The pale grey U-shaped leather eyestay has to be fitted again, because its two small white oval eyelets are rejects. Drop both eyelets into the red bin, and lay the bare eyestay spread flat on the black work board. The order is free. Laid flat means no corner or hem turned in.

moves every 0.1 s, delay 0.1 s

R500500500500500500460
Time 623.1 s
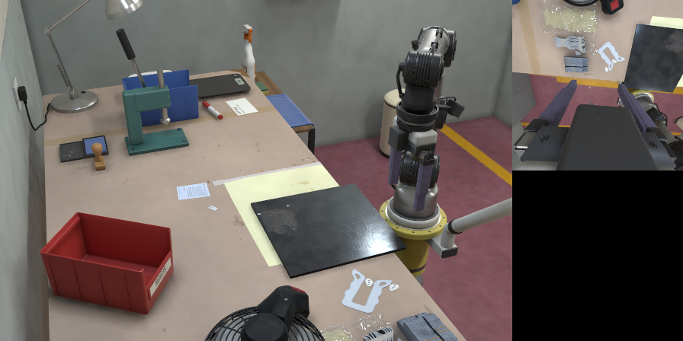C531 R571653474500600500469500595080e596606541

R501505501500499500460
R501513503500497500460
R502523507500494500460
R503534510500492500467
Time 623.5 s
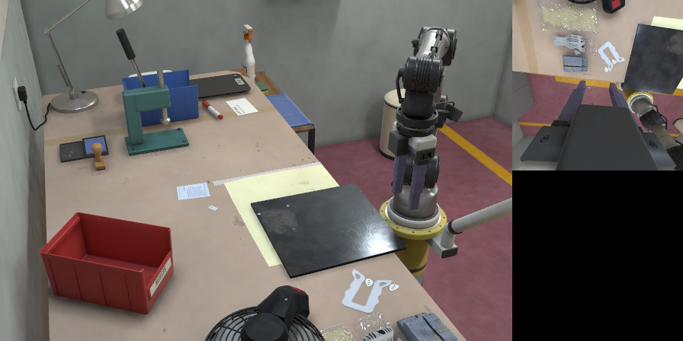C531 R571657475500600500465500594038e596605542

R504542512500490500500
R505547513500489500500
R505549514500489500500
R505549514500489500500
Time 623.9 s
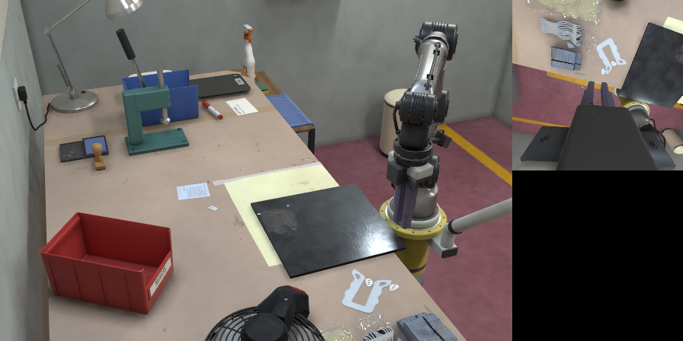C531 R573676481500600500451500587013e598604548

R505549513500489500500
R505549513500489500500
R504548512499490500500
R503546510499492500500
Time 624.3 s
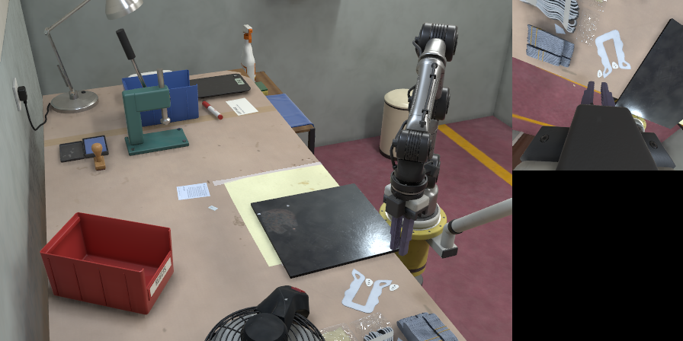C531 R575698487500600500437500578013e598605549

R503538507500495500500
R502529504500497500500
R501519502500498500500
R500510502500499500500
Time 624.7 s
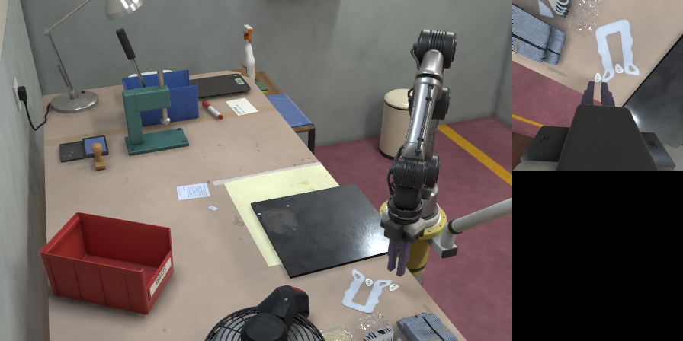C531 R576714489500600500432500573013e597608545

R500504500
R500502500
hold
hold
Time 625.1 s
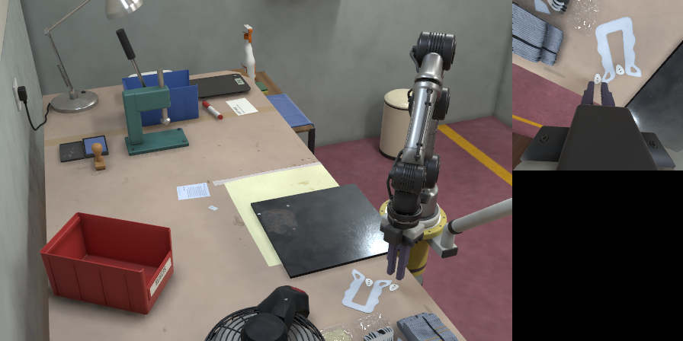C531 R576716490500600500431500573013e596608544

R500501500
R500507500
R500514500
R500517500500499500500
R501517500
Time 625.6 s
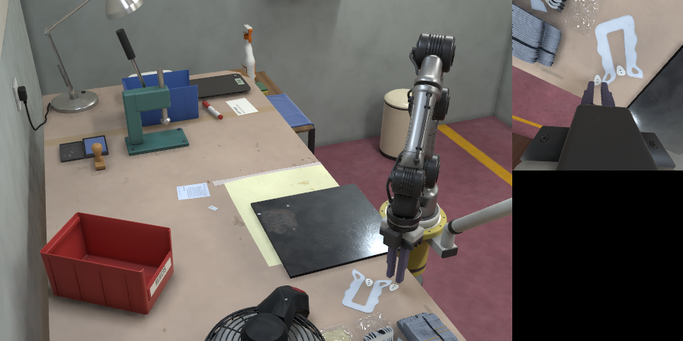C531 R576719490500600500431500573013e596609542

R501513500
R500508500
hold
hold
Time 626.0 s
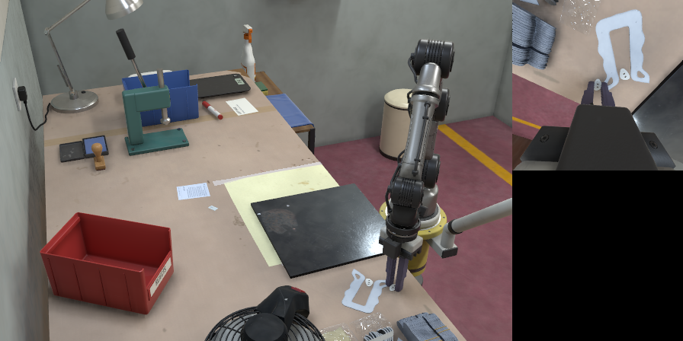C531 R577724490500600500431500572013e595611539

R500503501500500500496
hold
R500503500500500500497
hold
R501501500
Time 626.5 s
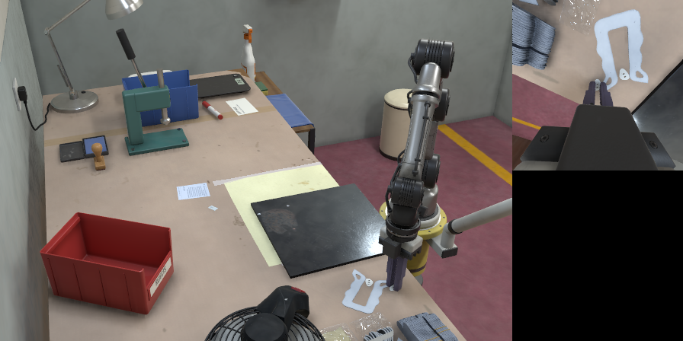C531 R576724490500600500431500572008e595611539

R501496500500500500497
R500489500
R500485500
R500486500
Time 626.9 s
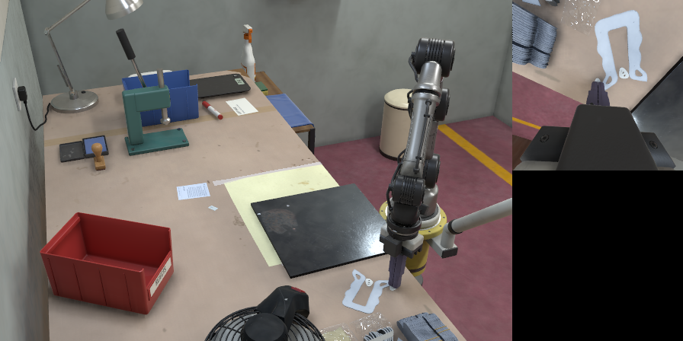C531 R577722490500600500431500572000e595610540

hold
hold
R500500500
R500500500500500500512
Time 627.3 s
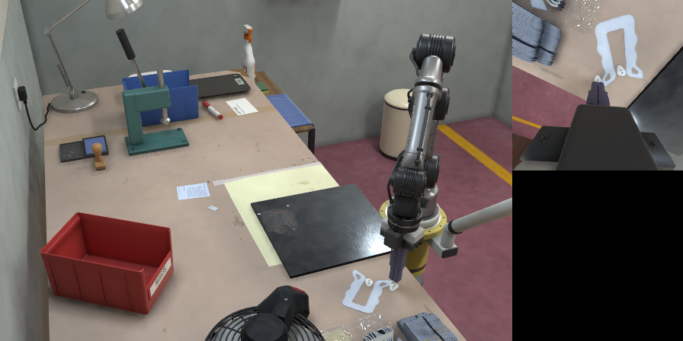C531 R577719490500600500431500572000e596609542

hold
hold
hold
hold
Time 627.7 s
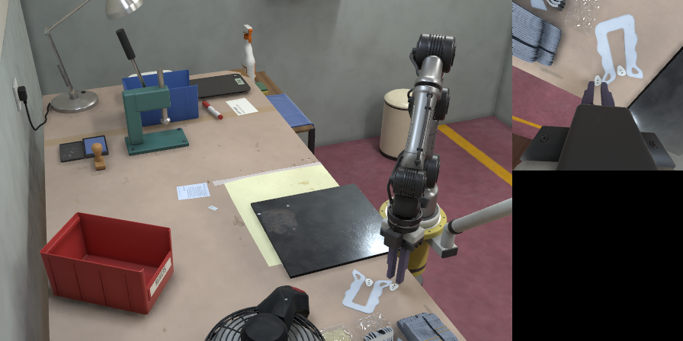C531 R577719490500600500431500572012e596609542

hold
R500502500502499502500
R499505500503497503500
R499510500504496503500
R500513500503497503500
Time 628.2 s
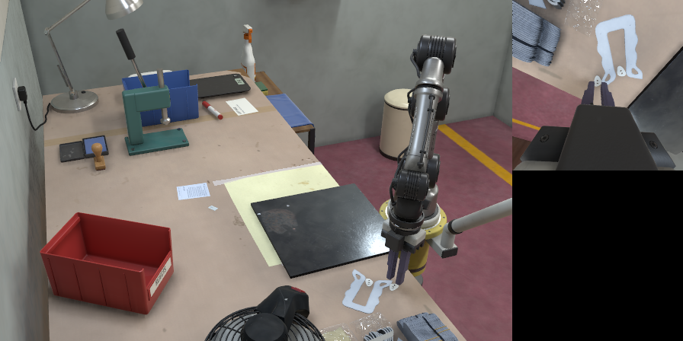C531 R576720490497600502429496571012e596610541

R500511500502499502500
R500508501
R500504500
hold
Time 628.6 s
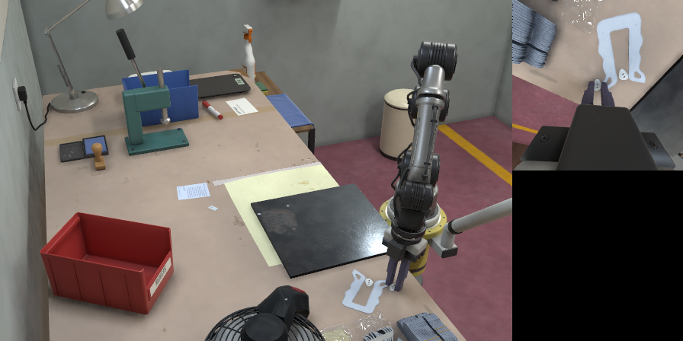C531 R576724490494600506428492569012e596611537

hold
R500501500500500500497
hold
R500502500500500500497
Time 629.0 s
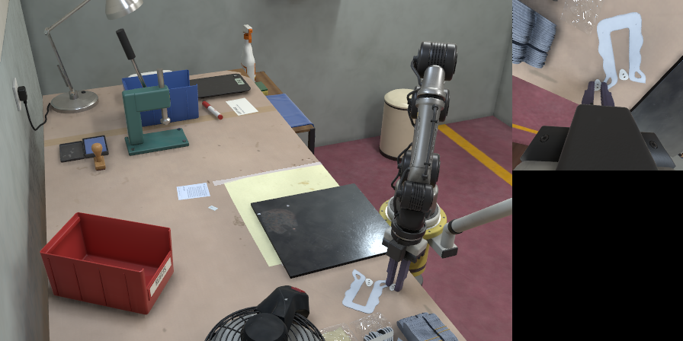C531 R576724490494600506428492569008e596611537

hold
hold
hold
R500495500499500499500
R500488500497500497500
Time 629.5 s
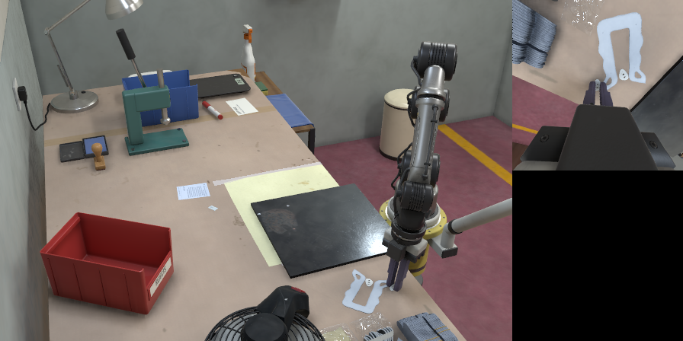C531 R576724490494600506428492569008e596611537

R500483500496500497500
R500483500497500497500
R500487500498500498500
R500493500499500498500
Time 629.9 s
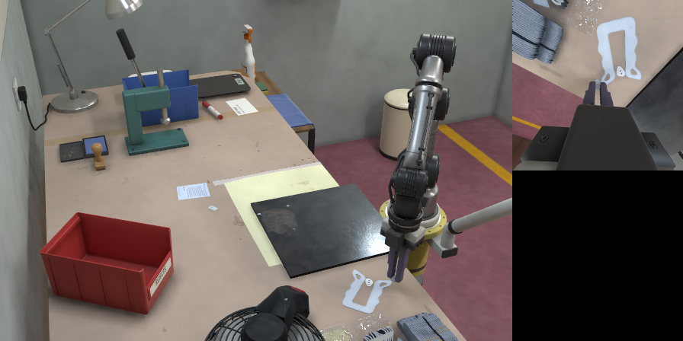C531 R576717490499600501428499569008e596609542

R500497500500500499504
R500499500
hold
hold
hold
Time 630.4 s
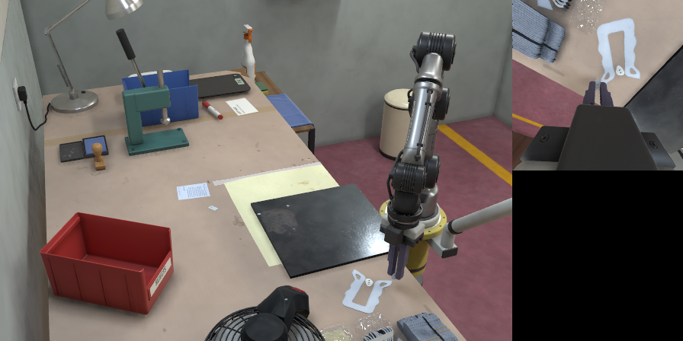C531 R576716490500600500428500569009e596608544

hold
R494493500499500501500
R487485501499501501500
R479475501499502502500
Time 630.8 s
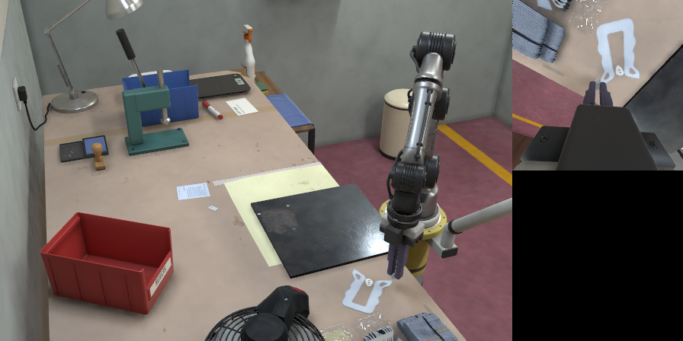C531 R575715490499600500428500569008e596608544

R472468501499503504500
R466465501499504504500
R461465501498505504500
R456468502498505505500
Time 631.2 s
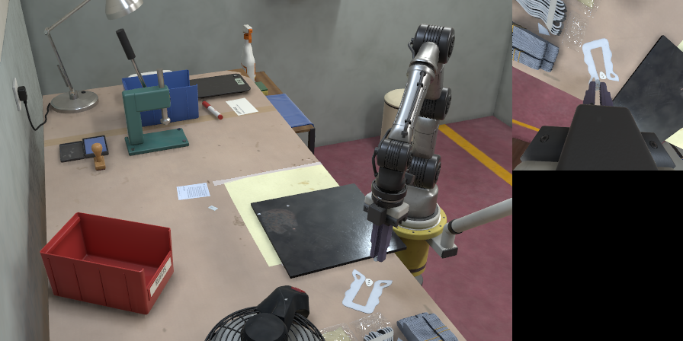C531 R564702490495600498431498572008e596606549

R453472502498505506500
R450479502497505507500
R448484502497505507500
R446489502497506506500
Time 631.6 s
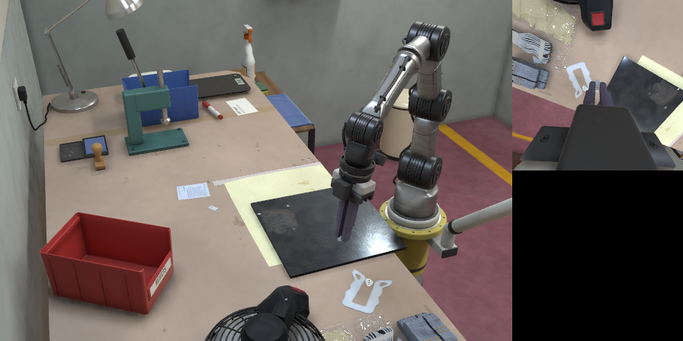C531 R543690491487599494437496577008e593606550

R445494502496506506500
R445497502496506507500
R445498502496506507500
R444499502496506507500
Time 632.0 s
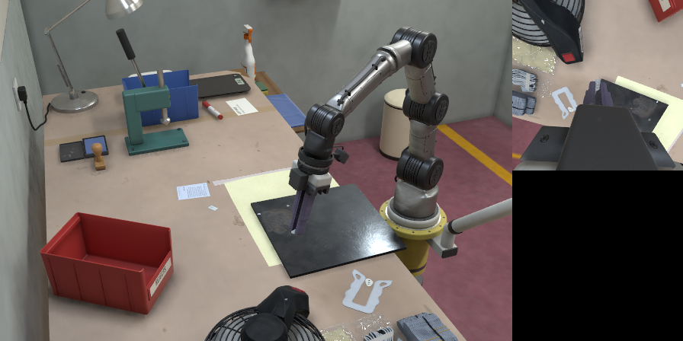C531 R519686491478597490444496583008e584608546

R444499502496506506500
R445499501495506506500
R445498501495505507500
R445498502495505507500
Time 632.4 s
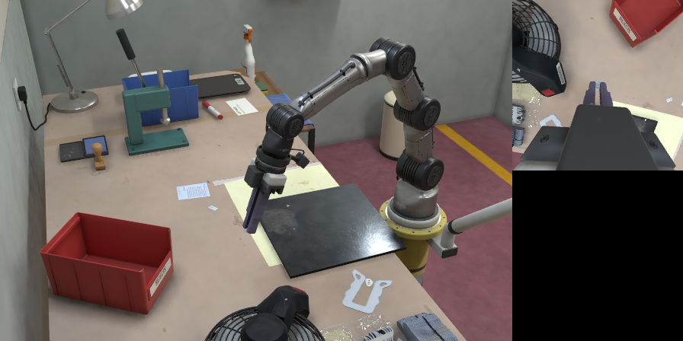C531 R494686492469594486453497588008e572612542

R445498502495506506500
R445498502495506506500
R445498502495505506500
R445499502495505506500
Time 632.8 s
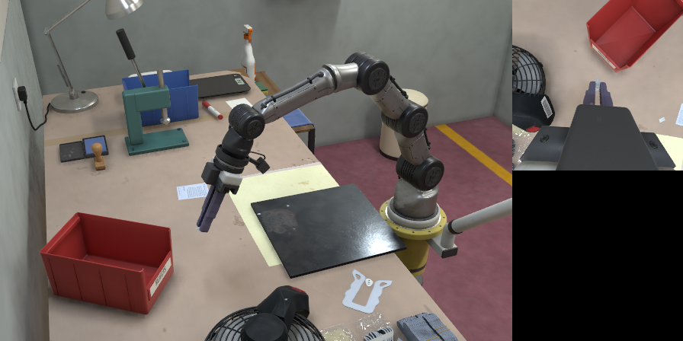C531 R470685492460590483460500592008e558620539

R446501501495505506500
R449509500494505506500
R454517498494505506500
R461525496495505505500
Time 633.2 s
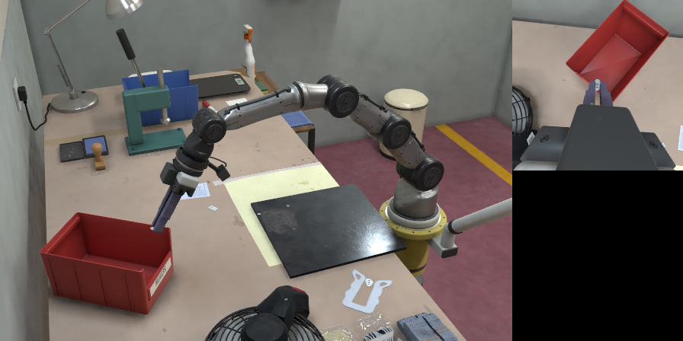C531 R446686492451585479467505594008e543632537

R468529495495504505500
R477528495496503504500
R485522496497502502500
R491514497499501501500
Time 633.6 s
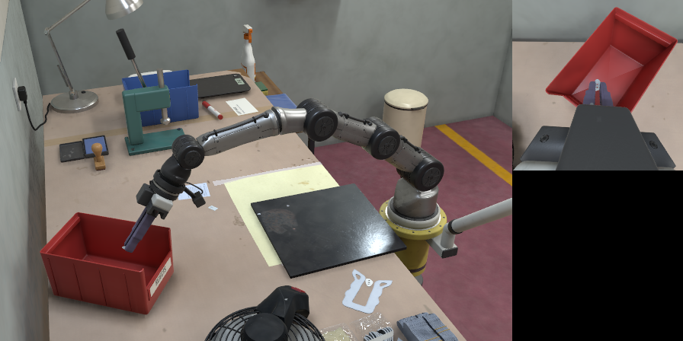C531 R432698490445580476472510596008e534644534

R495508498499501501500
hold
R500501500
hold
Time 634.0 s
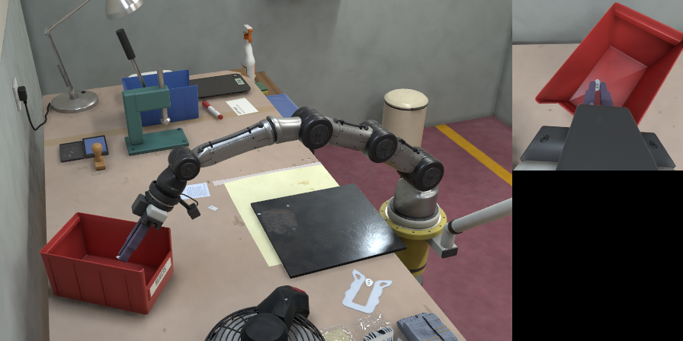C531 R429702490443579476474511596008e532648534

hold
R500500500500500500519
hold
hold
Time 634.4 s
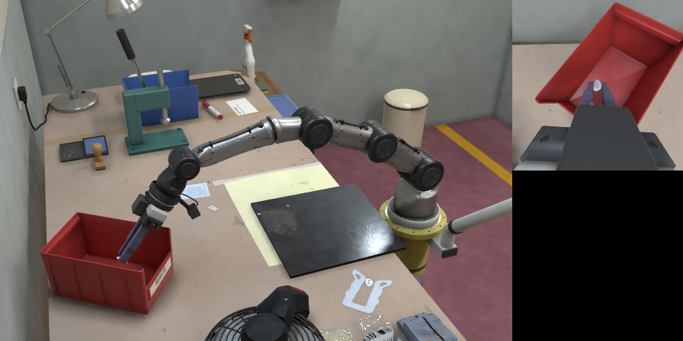C531 R429702490443579476474511596022e532648534

hold
hold
hold
hold
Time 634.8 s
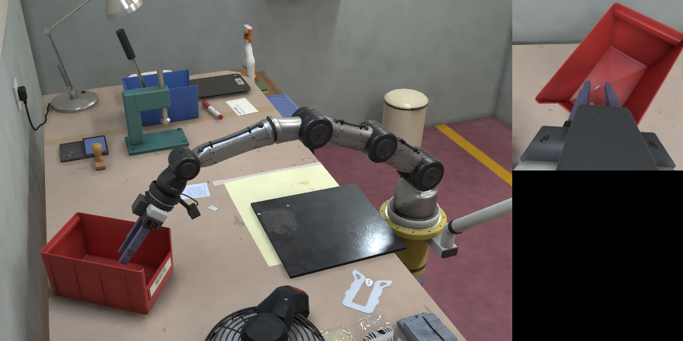C531 R429702490443579476474511596027e532648534

hold
hold
hold
R505493501500500499500
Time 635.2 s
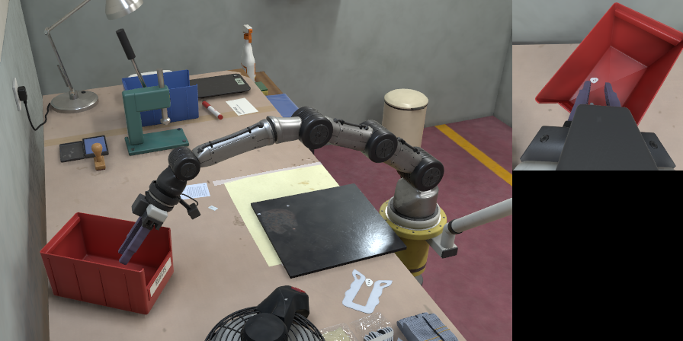C531 R429702490443579476474511596027e532648534

R511484502500501498500
R519473503500503496500
R526468504499504494500
R535469503499505493500
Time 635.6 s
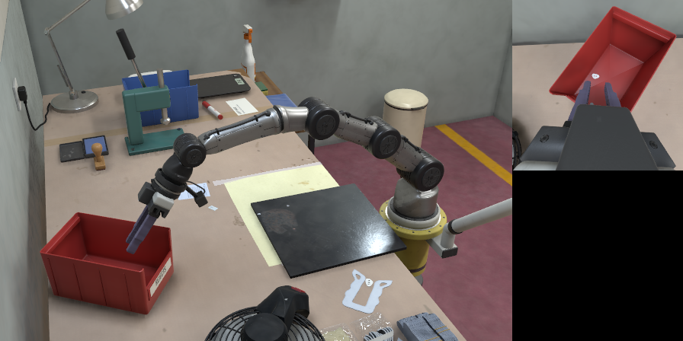C531 R436693491446581477477512597027e535642535

R544475500499507491500
R550485496499508491500
R554495492499507490500
R555501491500507490500
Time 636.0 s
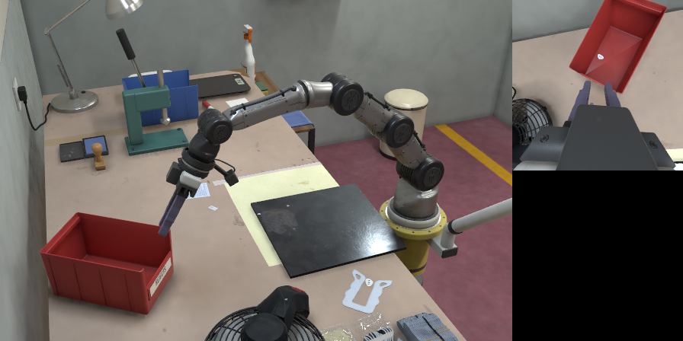C531 R455685490454587481489516598027e547629536

R555502491500508490500
R556503490500508490500
R556502490500508491500
R556503490500508491500
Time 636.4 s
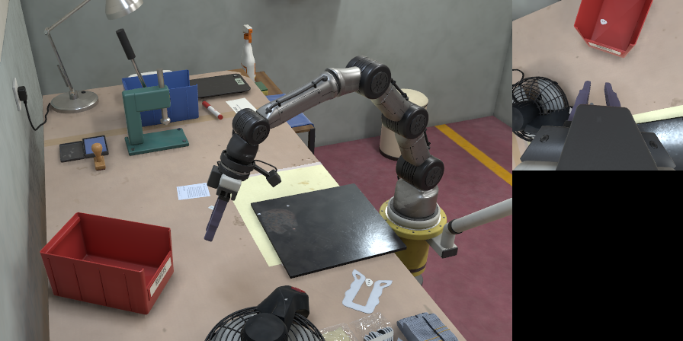C531 R480685486465593485503517599027e560620536

R555502490501508490500
R555502490501508490500
R555503490501508491500
R555505491501508491500
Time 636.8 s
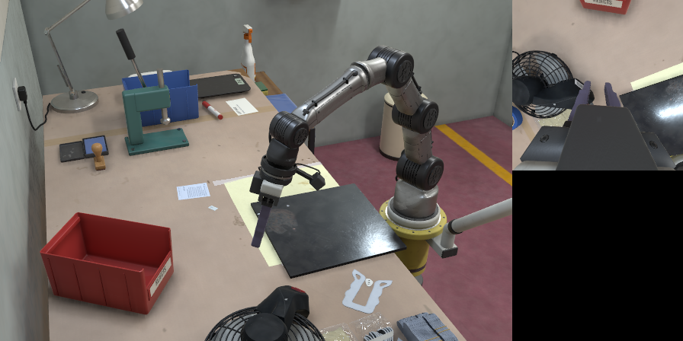C531 R505686482476597490518514597027e572614537

R555509491501508491500
R554515491502508491500
R551521491502508492500
R547527491502507493500
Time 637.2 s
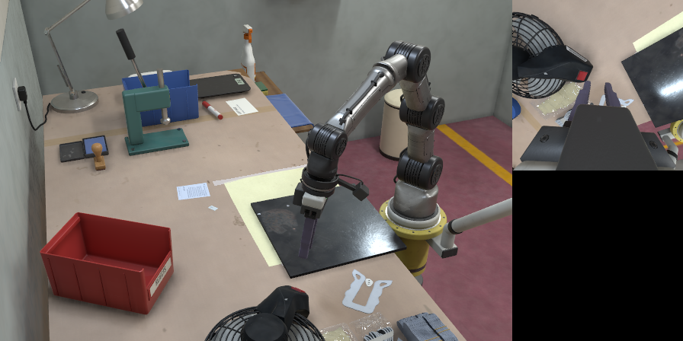C531 R529691479487599495531509595027e581611537

R543533492502507493500
R538537493501506494500
R533537495501505495500
R525531496501504496500
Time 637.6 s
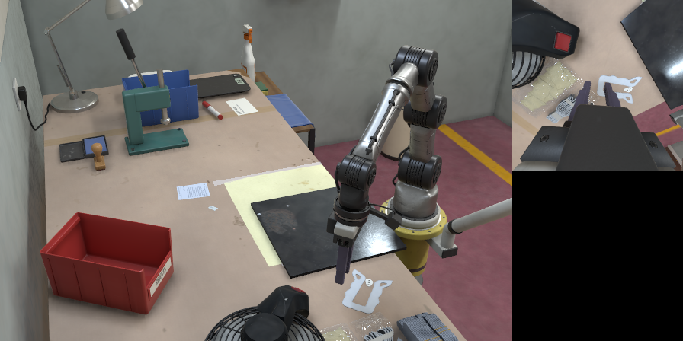C531 R547706476496600499541503591027e584613534

R517524497501502497500
R510515498500501498500
R505508499500501499500
R503503500
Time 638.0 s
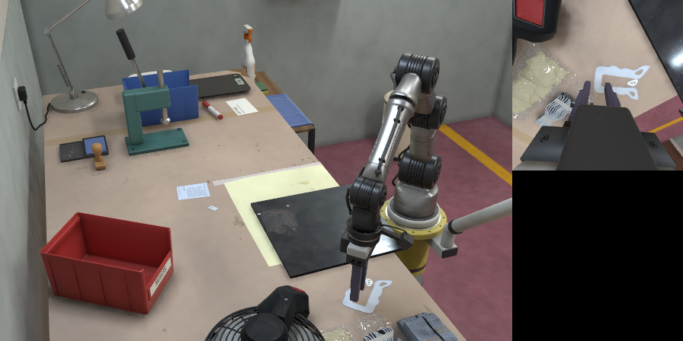C531 R554715475499600500544500590027e584615530

R501501500
hold
hold
R501507500
R501515500
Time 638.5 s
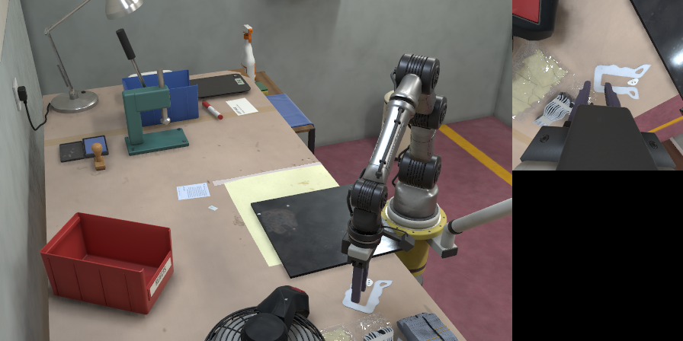C531 R554716475499600500545500590027e585615529

R501519500
R501518500
R501513501
R500507500
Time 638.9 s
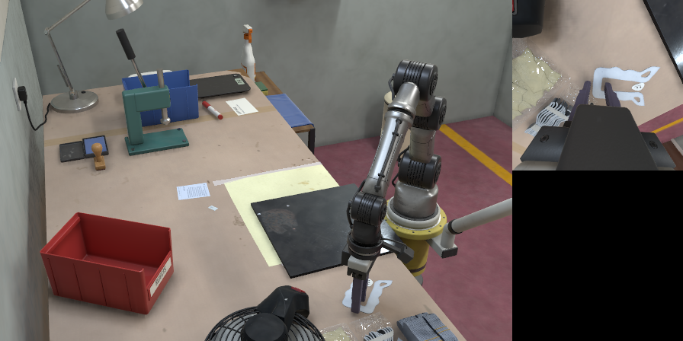C531 R555724475500600500545500590027e583618526

R500503500
hold
hold
R500502500500500500487
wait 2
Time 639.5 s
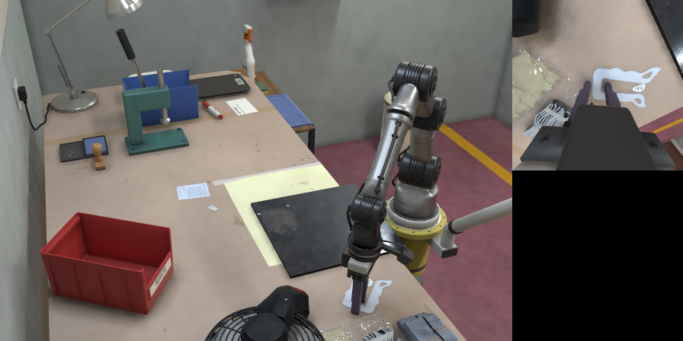C531 R555725475500600500545500590026e583618526

hold
R500497501
R500489501
R501480502
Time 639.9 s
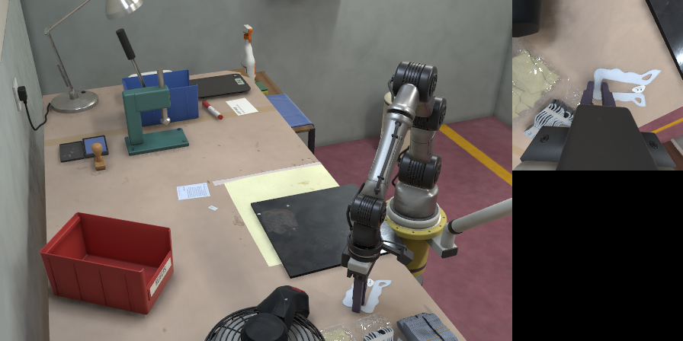C531 R555724475500600500545500590014e583618526

R502476504
R502479504
R502486503
R501493502
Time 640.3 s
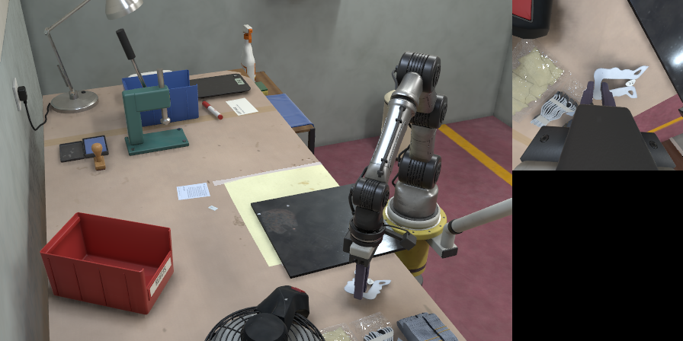C531 R555715476500600500545500590014e586614531

hold
R500499500
hold
R500500500
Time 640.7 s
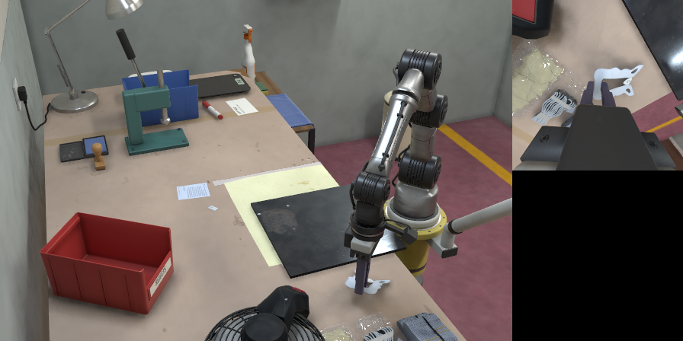C531 R556713477500600500545500590014e586614532

hold
R500496502
R501489505
R503479510
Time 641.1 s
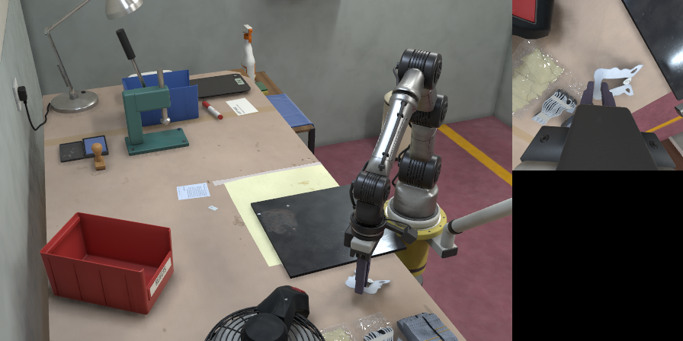C531 R556713477500600500545500590014e586613532

R504470516
R502468525
R498473535
R495483544
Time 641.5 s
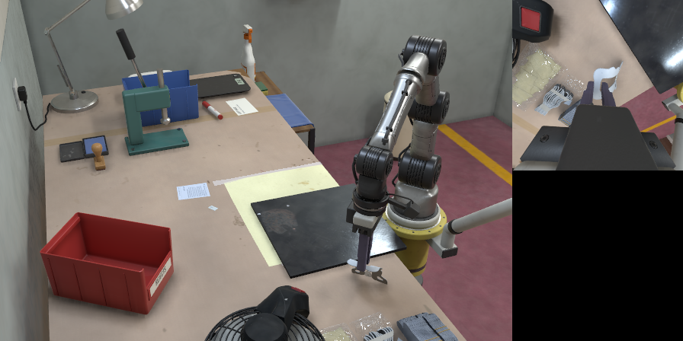C531 R557701484500600500545500590014e591609542

R492493549
R491499551
R490500552
R490500552
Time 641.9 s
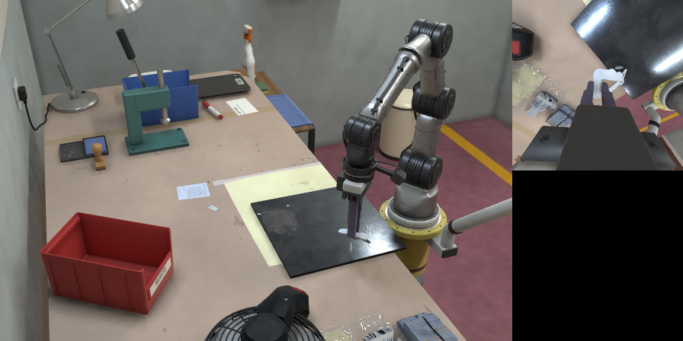C531 R553697505500600499545501590014e597605557

R490500552
R489501552
R489502552
R489510539
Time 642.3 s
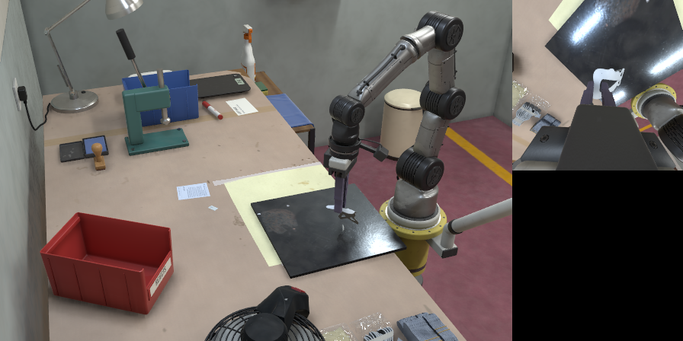C531 R549697528500600499545501590014e604605565

R488523517
R488531499
R490533489
R492531487
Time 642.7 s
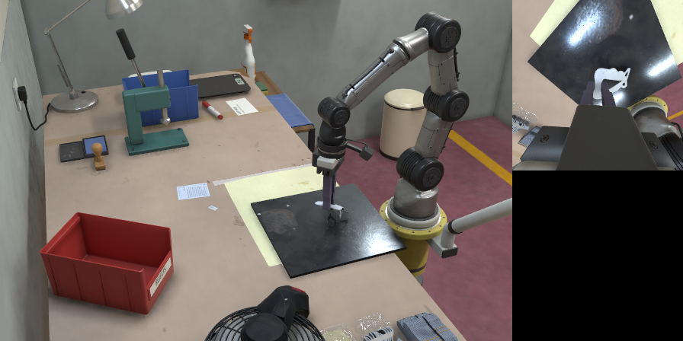C531 R544705537500600500545500590014e601606564

R494527488e475503487
R495523490
R496520492
R497515494
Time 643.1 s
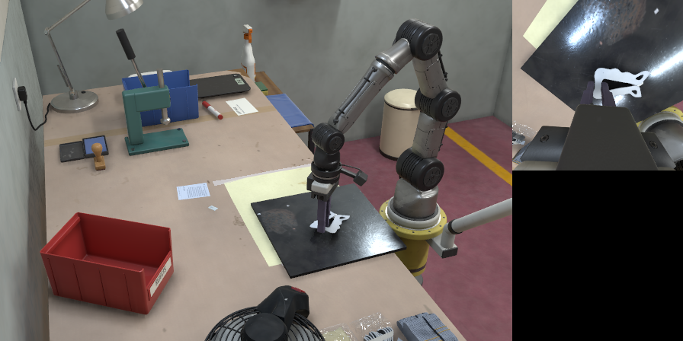C531 R541717532500600500545500590014e590607558

R498510496
R498505498
R499502499
hold
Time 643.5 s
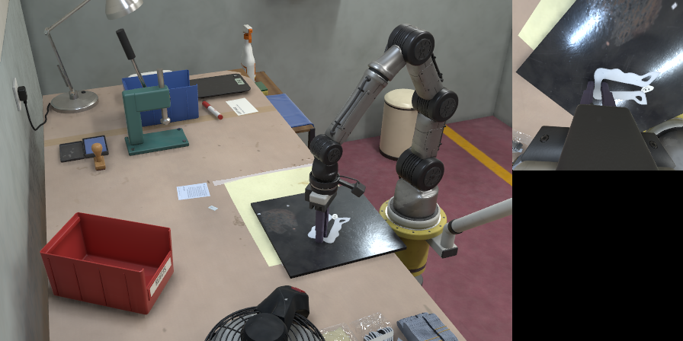C531 R540722530500600500545500590014e586609555

hold
R500500500500500500511
hold
hold
